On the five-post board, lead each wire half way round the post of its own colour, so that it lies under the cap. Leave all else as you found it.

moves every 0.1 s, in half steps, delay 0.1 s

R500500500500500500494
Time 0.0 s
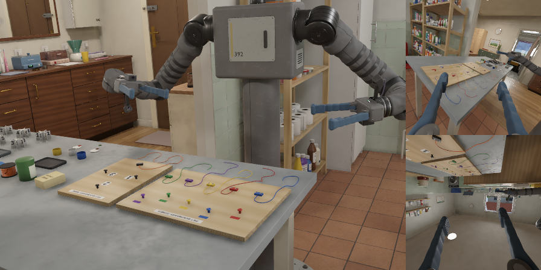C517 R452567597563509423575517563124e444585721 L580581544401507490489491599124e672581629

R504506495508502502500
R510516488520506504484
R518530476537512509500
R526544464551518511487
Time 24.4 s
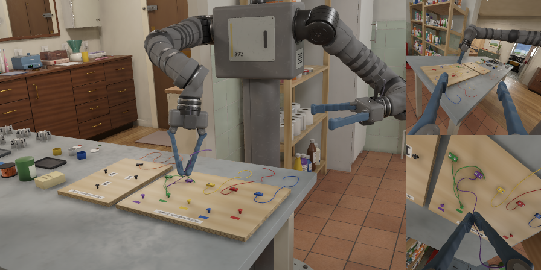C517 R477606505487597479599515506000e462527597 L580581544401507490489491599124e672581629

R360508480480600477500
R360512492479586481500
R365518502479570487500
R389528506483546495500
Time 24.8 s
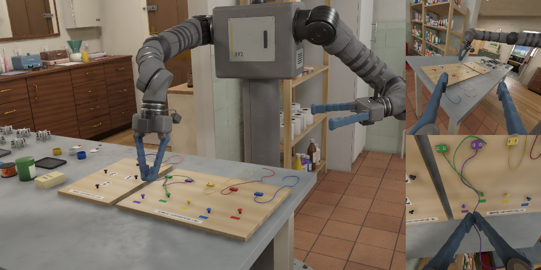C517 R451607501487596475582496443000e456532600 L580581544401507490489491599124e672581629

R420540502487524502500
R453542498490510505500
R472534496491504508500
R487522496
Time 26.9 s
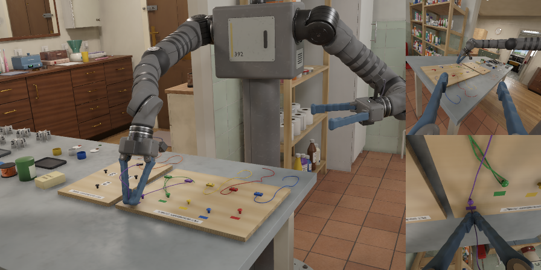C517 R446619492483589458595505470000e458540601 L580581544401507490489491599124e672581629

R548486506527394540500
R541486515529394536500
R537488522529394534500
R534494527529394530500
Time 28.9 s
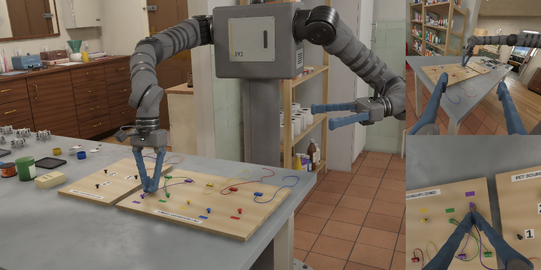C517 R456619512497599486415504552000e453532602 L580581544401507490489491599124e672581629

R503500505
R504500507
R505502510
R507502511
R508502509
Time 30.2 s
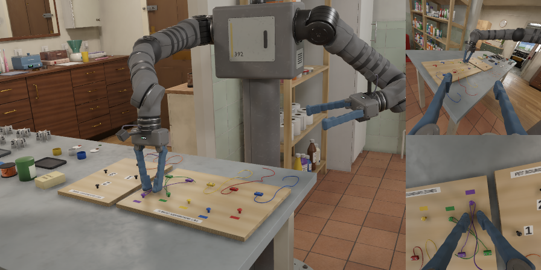C517 R457619514497599487415504553032e451531603 L575582543403521489486489598103e676577624

R499446502498500499500 L407536484514480441500e513428349
R496436505494500500500 L413538484512480447481e485448345
R493434510489500501500 L426538481510480455500e461472356
R491436514486500504500 L434538482508480461500e436508376
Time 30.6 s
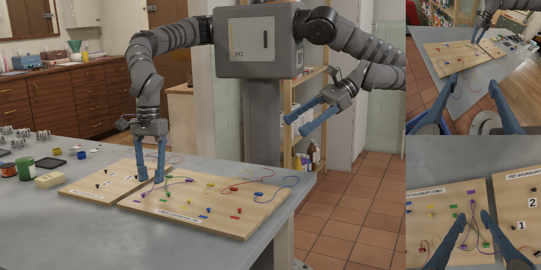C517 R456609514496599484415505552037e445524605 L557589541419556483471488595067e678563594

R492438519484500504500 L436538482507480463481e413534389
R484438531482500503500 L424544481508478461500e377562391
R475438549480500502500 L408552480509476459500e344566383
R465440565480500502500 L397556481509474459482e327550384
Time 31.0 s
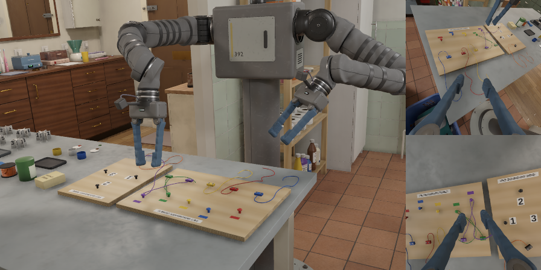C517 R455600517494597476415507552037e437518611 L547595538434572478459491591048e666568580

R463448572484500504500 L400554484507474464500e349496380
R463454572487500502500 L409552484505476470500e376444380
R465460573489500501500 L421548484503480476491e395422392
R464462569489500501500 L430546483503482482500e404430416
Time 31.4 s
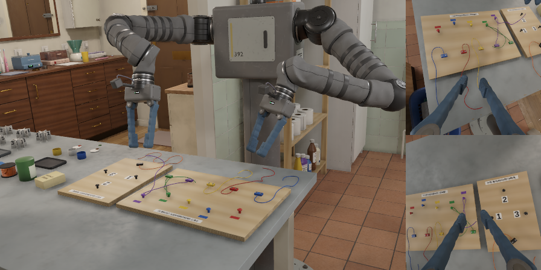C517 R448589530491593465415511551037e421510630 L528606535457586473443497582025e635567555

R472468556491500501500 L445536487504486489500e423454445
R483480535 L467522492e454476471
R493492515
hold
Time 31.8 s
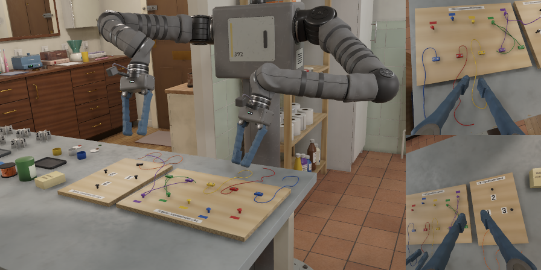C517 R444584539491591460415513550037e415508639 L519611533465589471437500578021e625561548

L499500502500500500500
hold
hold
L499516502500500500497e500500500
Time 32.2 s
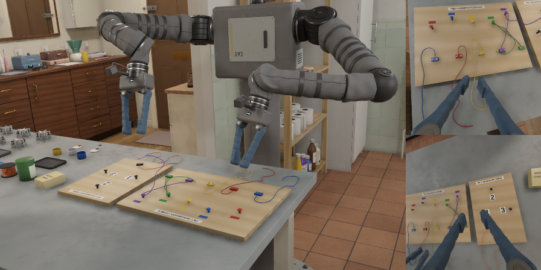C517 R444584540491591461415513551037e415508639 L519612533465589471437500578021e625561548

L499534504e500500500
L498548506e500500500
L498552506e500500500
L499546504
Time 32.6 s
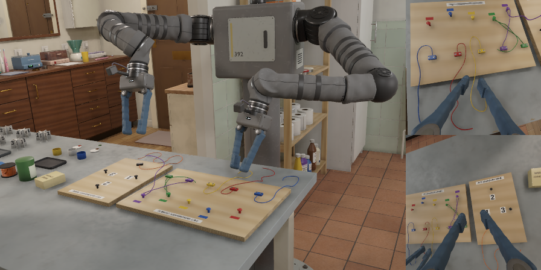C517 R444584539491592461415513551037e415508639 L519616533465589471437500577019e625561548

L499536502e500500500
L500522500
hold
hold
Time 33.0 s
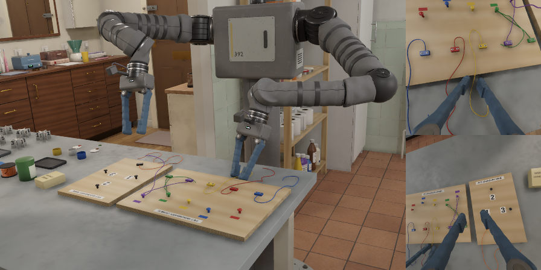C517 R444584540491592461415513550037e415508639 L519622534465589471437500578018e625561548

hold
L501504498500500500482
hold
hold
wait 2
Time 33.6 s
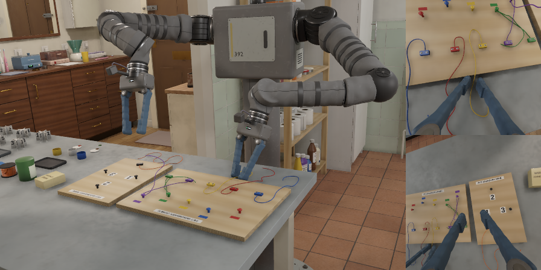C517 R444584539491592461415513551037e415508639 L519623534465589471437500578001e625561548

hold
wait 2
L501484498499502498500
L505468491495510494500
L509454471488532486500
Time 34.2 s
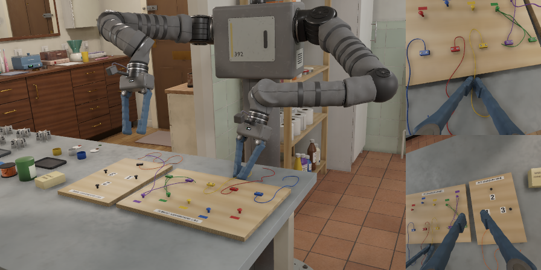C517 R444584539491592461415513551037e415508639 L519622533465589471437501578000e625560548

L514450448480558477500
L508454419473584466500
L498462399468600461500
L476474386465608458500
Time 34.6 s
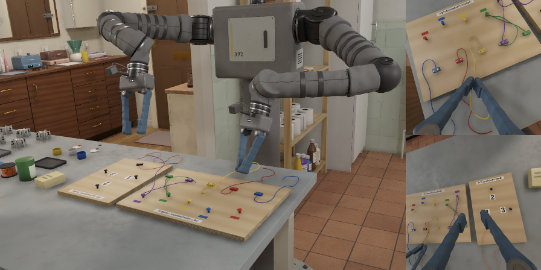C517 R444584540491592461415513551037e415508639 L520615526467590471463515592000e625551544

L459484381465612456500
L442492382465614456500
L429494384467616456500
L416494391469616459500
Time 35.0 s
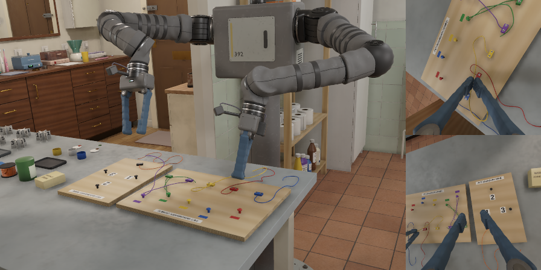C517 R444584539490592461415513551037e415508639 L513612504473593473540536584000e609537538

L406492396471614460500
L399492408471608464500
L393492421472600468500
L390496435468594475500
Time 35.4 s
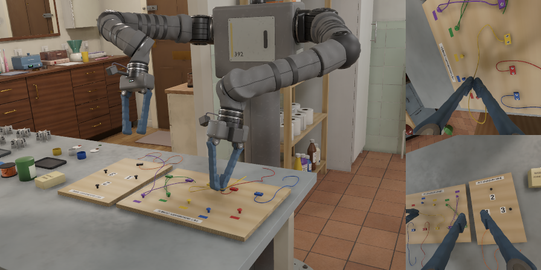C517 R444584539490592461415513551037e415508639 L499611488477594474586532541000e589533538

L387500446460588481500
L386508461452578492500
L387512474448564501500
L405520483450546507500
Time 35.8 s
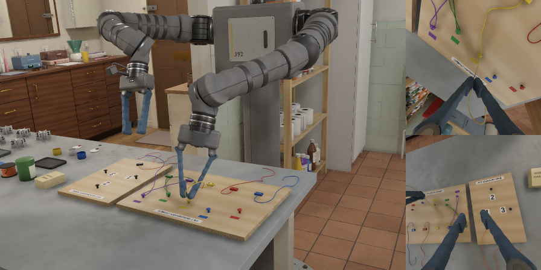C517 R444584539491592461415513551037e415508639 L478610477471589466595523479000e562535547

L428530488459526512500
L454536492469512513500
L475536494479504512500
L487524494487502509500
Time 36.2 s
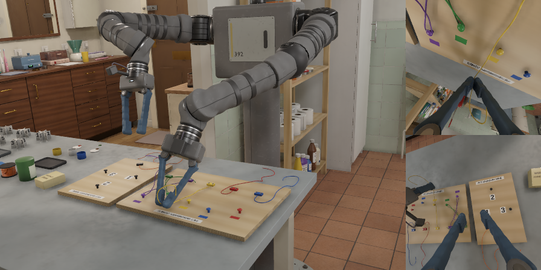C517 R444584540491592461415513551037e415508639 L466615475460578452589521459000e560542550

L494514494493500504500
hold
hold
hold
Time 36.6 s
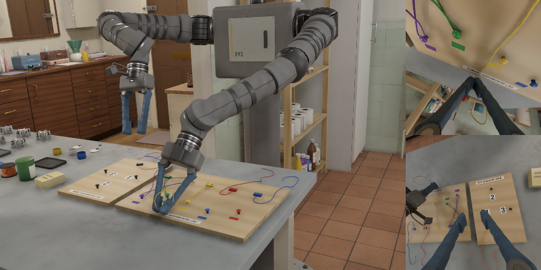C517 R444584540491592461415513551037e415508639 L465617475458575449588521458000e560543550

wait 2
L506504494500498500500
L514506488501498498500
L525506479501496496500
L531506474502494494500
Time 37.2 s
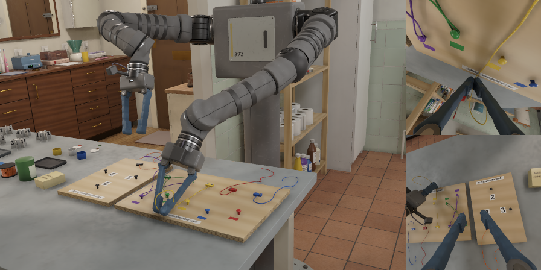C517 R444584540491592461415513551037e415508639 L467618474459575449589520459000e560543550

L537506474504492493500
L541504477506490494500
L545504483513480500500
L548502486519468506500
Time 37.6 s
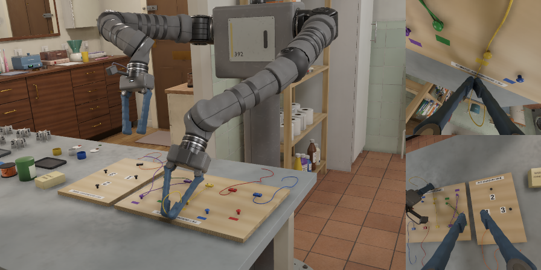C517 R444584540491592461415513551037e415508639 L473618470464578449591518463000e561542549

L551502491526456510500
L556502496531446514500
L563500505537434516500
L569498513543424515500
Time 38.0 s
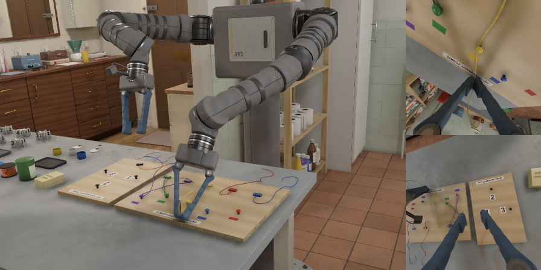C517 R444584540491592461415513550037e415508639 L480619468470583452595526486000e563541548

L571492526547416517500
L568486538549410519500
L566490552544402528500e576490469
L560496562537396535500
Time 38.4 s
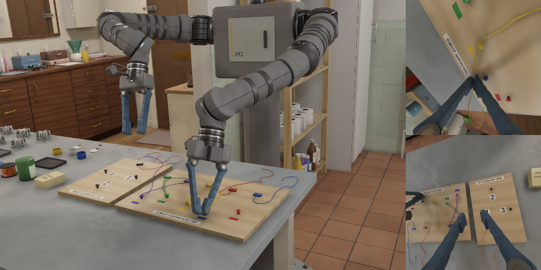C517 R444584539491592461415513550037e415508639 L492617471481591464586533538000e568538545

L552502575534390540500
L540500579531388543500
L525500587531386541500
L511498587533386535500
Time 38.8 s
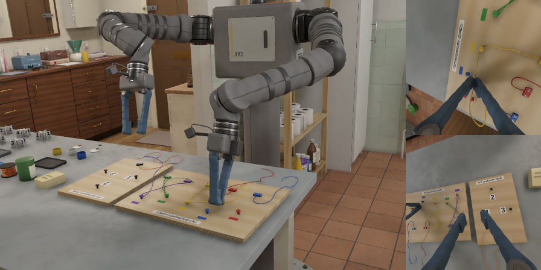C517 R444584539491591461415513550037e415508639 L502617485480594471528533590000e590540539

L494502586535386530500
L481504582537386524500
L467510580536386518500
L457510572536384513500
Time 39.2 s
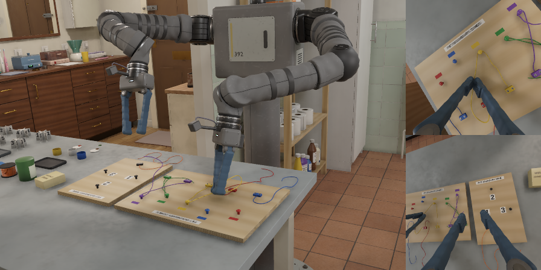C517 R444584540491592461415513550037e415508639 L501617499481596478459513590000e591544540

L445514565532384510500e423532525
L437512554529386509500e416528529
L437510541522398509500e421512526
L444506527514416509500e433500521
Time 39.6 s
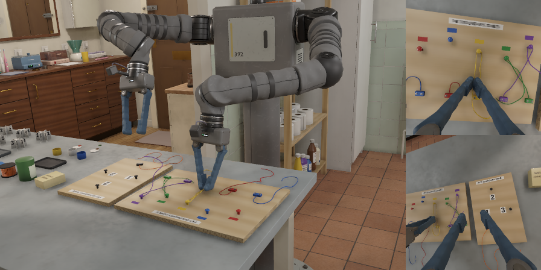C517 R444584539491592461415513551037e415508639 L491619510487598486411495545000e577548544

L464504516509446505500
hold
L494500505502492501500
hold
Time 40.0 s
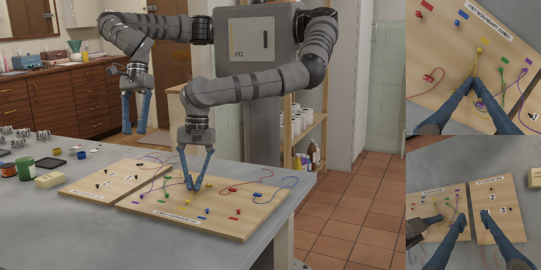C517 R444584539491592461415513551037e415508639 L485620512489599487401491515000e572548546

hold
hold
L499498502499502502537
L499496502
L499490502
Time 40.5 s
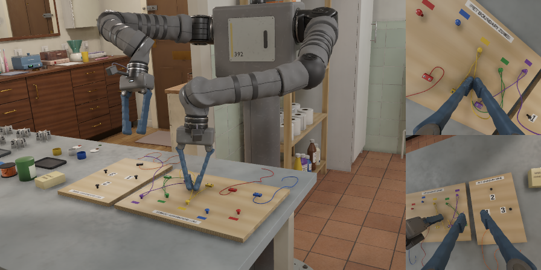C517 R444584539491592461415513551037e415508639 L485620512489598487401490514000e572548546

L501478502
L504456499498502499500
L512438502498506499500
L537430509493516502497
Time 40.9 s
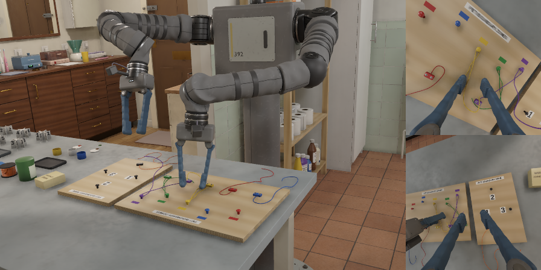C517 R444584539491592461415513550037e415508639 L486615513488598487402490515037e574544544

L564434516488528505493
L595452523484538505500
L613466528479546506496
L624484532477550506500
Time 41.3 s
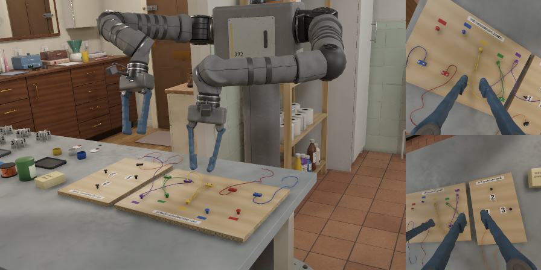C517 R444584539491591461415513550037e415508639 L497604515483597481406489532027e594541539

L628500533475552505496
L624522532474550502500
L616542531474548502500
L598550528479540502500
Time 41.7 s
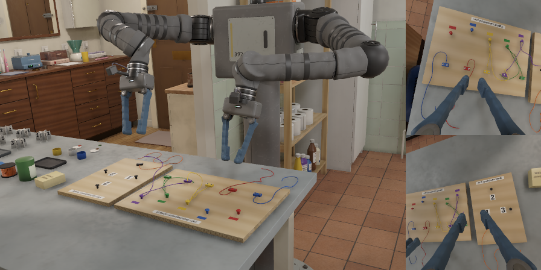C517 R444584539491591461415513550037e415508639 L518605521473592472420494559023e622542540

L579548522483532501500
L548532515
L523516507
hold
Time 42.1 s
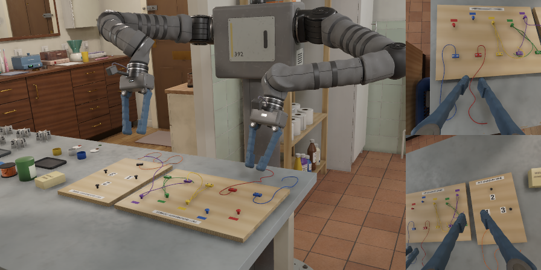C517 R444584540491591461415513550037e415508639 L531612524467589469431500572023e635544545

L502500501500502500500
hold
L500500500
hold
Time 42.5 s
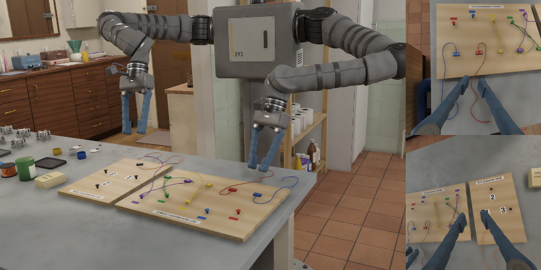C517 R444584539491592461415513550037e415508639 L531612524467589469432500573023e636544545

L501510498500500500496
L501524498500504500500
L501540496500506500495
L502550499500506500500
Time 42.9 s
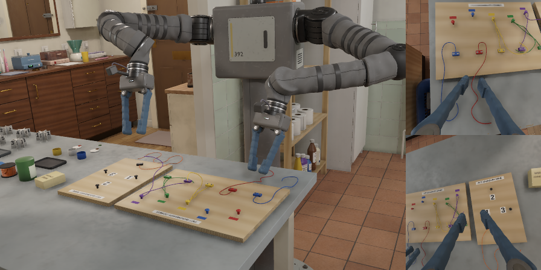C517 R444584539491592461415513551037e415508639 L531616524466589470433500574018e636545545

L502548499
L500540500
L500526500500502500500
L500514500
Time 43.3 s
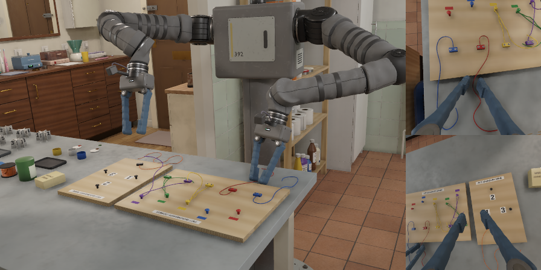C517 R444584539491592461415513551037e415508639 L531622524466589470434500575018e636549546

L501508498500500500482
hold
hold
hold
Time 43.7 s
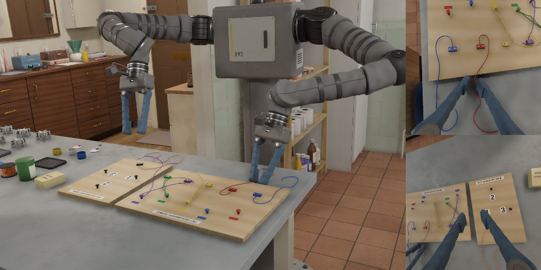C517 R444584540491592461415513550037e415508639 L531623524465589470434500576006e636549547

hold
hold
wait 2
L498488501500498500500
L491472503504492501500
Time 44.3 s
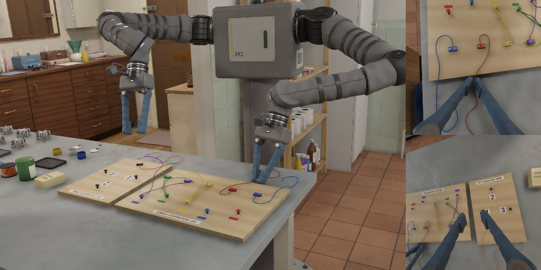C517 R444584540491592461415513551037e415508639 L531623524466589470434500575000e636549547

L468458509510472507500
L448454513521448515500
L426458511529422521500
L417464506534406525500
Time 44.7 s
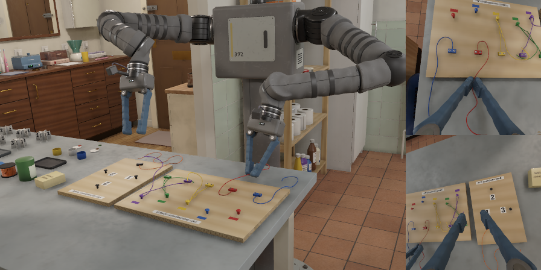C517 R444584539491592461415513551037e415508639 L524616526467590471418488555000e629550544

L414470494536396526500e400520484
L417474483538392526500e401492480
L428476467535390528500e411470477
L438478458534390527500e424462481
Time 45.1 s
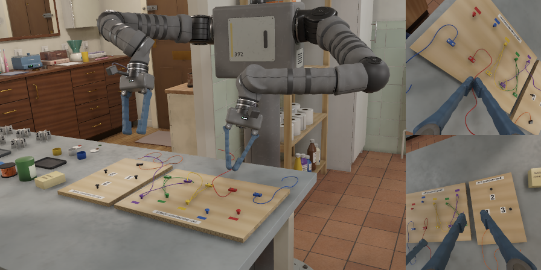C517 R444584539491592461415513551037e415508639 L510611523471591472406468492000e612551541

L451480449533390529500e435466486
L459480441531390528500e444478491
L468482434531390528500e452480494
L477484426531390528500e456490499
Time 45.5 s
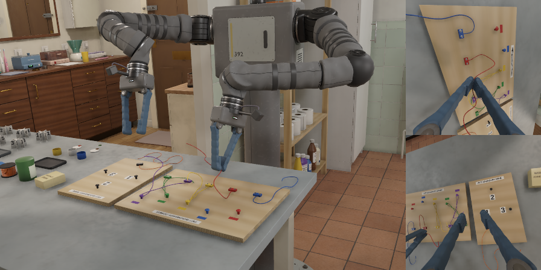C517 R444584539491592461415513551037e415508639 L502608514475593472438463431000e601546540

L485486418529390528500e461502503
L496490411527388529500e465512506
L507494402527388529500e468518509
L519496391525388529500
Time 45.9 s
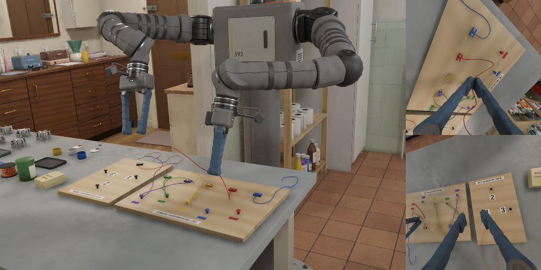C517 R444584539491592461415513551037e415508639 L500606499478594473501473404000e594547540

L534502383524390530500
L545506380522392530500
L560512378521404527500
L567516385516418524500
